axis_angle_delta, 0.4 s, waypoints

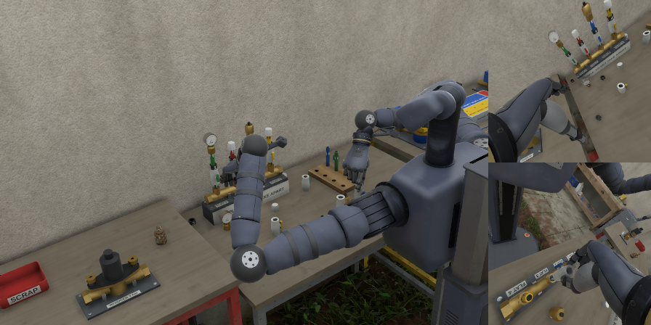R 385 -40 155, -3 2 -100, -53 85 3, 11, tips 15 29 124, 15 65 125, 7 45 62, -10 43 56, -22 42 51. L 436 376 285, 0 0 -100, -100 0 0, 96, tips 15 12 123, 21 -106 124, 4 -106 125, -13 -107 122, -28 -104 102. Base. Camera -756 1034 1173, 75 -42 -50, -53 -85 -8

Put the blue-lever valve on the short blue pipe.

right position: 0.0 -0.1 -1.1; rotation: -0.92 0.39 0.04 0.1; gripper: 0.0; thumb: 0.1 1.7 -0.5; index: 0.2 -1.7 -0.6; middle: 0.0 0.0 0.0; ring: 0.0 0.0 0.0; little: 0.0 0.0 0.0
left position: 0.0 0.0 0.0
base: 0.0 0.0 0.0
